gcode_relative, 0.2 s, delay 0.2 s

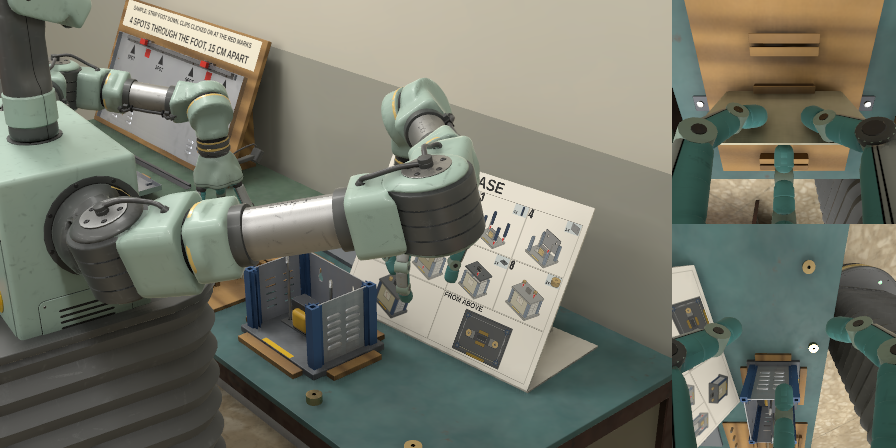R 457 -226 247, 0 0 -100, -91 41 0, 78, tips 0 -47 147, 41 23 147, -40 23 147. L 452 377 106, 6 0 -100, 58 -81 3, 34, tips 0 25 146, 22 -12 147, -22 -13 146. Base. Camera -308 -1259 909, 48 78 -41, 84 -54 -3

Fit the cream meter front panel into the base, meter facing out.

T1 G91 G1 X0.0 Y0.0 Z0.0 A0.0 B0.0 C0.0 S78.2
T2 G91 G1 X0.0 Y0.0 Z0.0 A0.0 B0.0 C0.0 S21.0
T2 M100 (thumb) 0.0 -2.8 0.0
T2 M100 (index) -2.9 2.1 0.1
T2 M100 (middle) 2.3 1.2 0.1
